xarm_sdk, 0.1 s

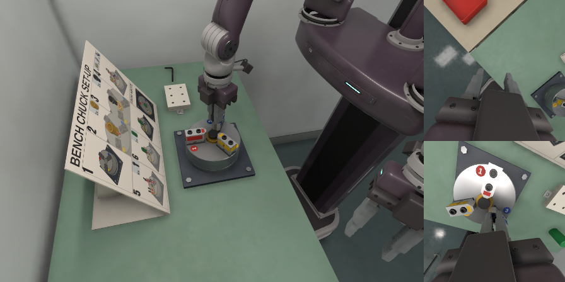R 423 -78 127, 0 1 -100, 38 -92 -1, 11. L 337 348 229, 30 17 -94, 49 -87 0, 48. Base. Camera 633 372 624, -26 -58 -77, -93 37 4
right.set_servo_cartesian([423.4, -78.3, 127.4, -179.5, 0.1, 22.3])
right.set_gripper_position(96)
left.set_servo_cartesian([337.0, 347.7, 229.4, 179.7, -20.3, 29.6])
left.set_gripper_position(433)
base.move(0.0, 0.0, 0.0)

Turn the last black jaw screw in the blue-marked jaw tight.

right.set_servo_cartesian([424.3, -83.1, 127.6, -179.6, 0.1, -6.2])
right.set_gripper_position(0)
left.set_servo_cartesian([336.8, 347.7, 229.5, 179.7, -20.4, 29.6])
